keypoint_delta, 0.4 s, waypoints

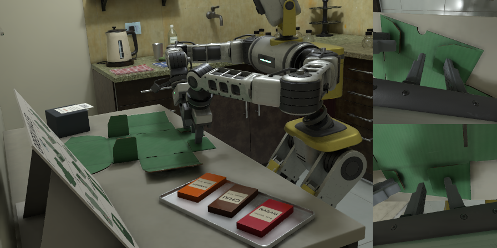R -24 417 1336, 10 90 -43, -20 44 87, 34. L 2 416 1224, -11 90 43, 21 44 -87, 35. Base. Camera 447, -2 30 95, 100 7 0

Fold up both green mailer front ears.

R497441516500506500492510536 L503441489508509466500507498 B500500500
